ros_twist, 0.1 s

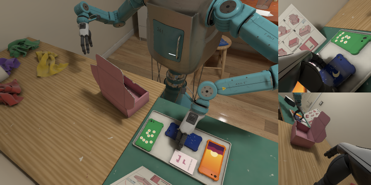R 438 -333 153, 17 20 -97, 62 74 26, 96, tips 15 -12 123, 21 102 126, 4 106 125. L 433 357 19, 2 1 -100, -97 -22 -2, 66, tips 15 -6 124, 21 -86 125, 4 -87 125. Base. Camera 757 484 664, -42 -52 -75, -73 68 -6

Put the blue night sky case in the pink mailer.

right_twist: {linear: {x: 0.000, y: 0.000, z: 0.000}, angular: {x: 0.00, y: 0.00, z: 0.00}}
right_gripper: {position: 0.096}
right_thumb: {thumb_x: 0.000, thumb_y: 0.000, thumb_z: 0.000}
right_index: {index_x: 0.000, index_y: 0.000, index_z: 0.000}
right_middle: {middle_x: 0.000, middle_y: 0.000, middle_z: 0.000}
left_twist: {linear: {x: 0.000, y: 0.000, z: 0.059}, angular: {x: 0.00, y: 0.00, z: 0.00}}
left_gripper: {position: 0.051}
left_thumb: {thumb_x: 0.000, thumb_y: 0.000, thumb_z: 0.000}
left_index: {index_x: 0.000, index_y: 0.000, index_z: 0.000}
left_middle: {middle_x: 0.000, middle_y: 0.000, middle_z: 0.000}
cmd_vel: {linear: {x: 0.000, y: 0.000}, angular: {z: 0.00}}
